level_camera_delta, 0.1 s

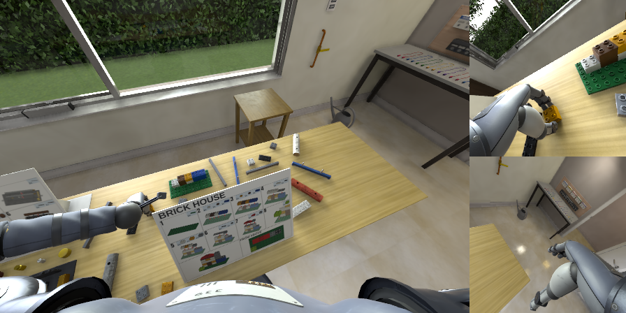R 698 211 351, 0 100 0, 72 0 69, 96, tips 15 -12 123, 21 106 124, 4 106 125, -13 107 122, -28 104 102. L -362 677 257, -1 100 0, 59 0 -81, 28, tips 15 -24 125, 24 -67 126, 7 -67 126, -10 -40 66, -21 -39 60. Base. Head 0 52. Camera 698, 0 78 62, 100 0 0

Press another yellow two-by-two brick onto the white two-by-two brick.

R500500500 L501501499500500500485t502483495i499507498m499508497r500500499l500501500 B500500500
